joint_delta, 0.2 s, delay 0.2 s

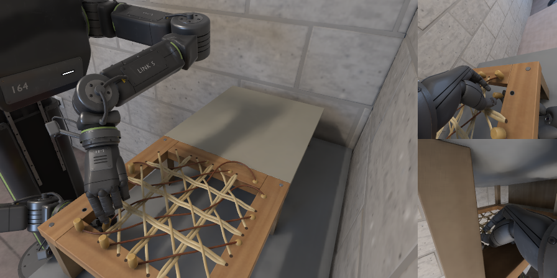R joints -10 34 -44 111 -109 -44 -5, 430 -149 850, 76 -30 58, 56 76 -34, 0, tips 14 31 104, 14 46 105, 6 38 53, -9 36 47, -18 35 43. L joints 88 9 -101 107 44 -60 70, 437 -141 898, 7 -5 -100, -73 68 -9, 9, tips 12 -24 105, 13 -55 105, 6 -36 62, -8 -34 55, -18 -33 50. Torso joints 678. Base. Camera 731 -315 1261, -39 73 -56, 87 49 3

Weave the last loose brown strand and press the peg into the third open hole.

R503510497502493505501500t501508498i501491497m500499500r500500500l500500500 L505501503490530510492499t500500500i500500500m500500501r500500499l500500500 T499 B500500500
